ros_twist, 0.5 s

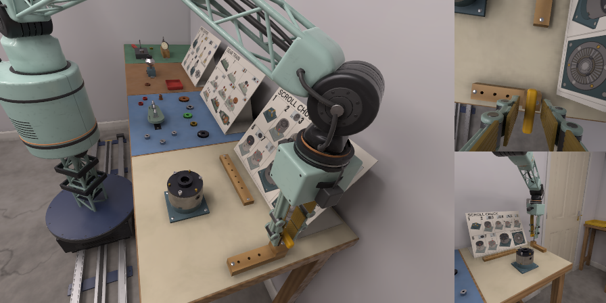R -317 -1012 964, 0 0 -100, 59 -81 0, 39. Base. Camera -640 -920 1419, 77 15 -62, 27 -96 9

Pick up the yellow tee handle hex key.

twist: {linear: {x: 0.000, y: 0.000, z: 0.000}, angular: {x: 0.00, y: 0.00, z: 0.00}}
gripper: {position: 0.012}
cmd_vel: {linear: {x: 0.000, y: 0.000}, angular: {z: 0.000}}
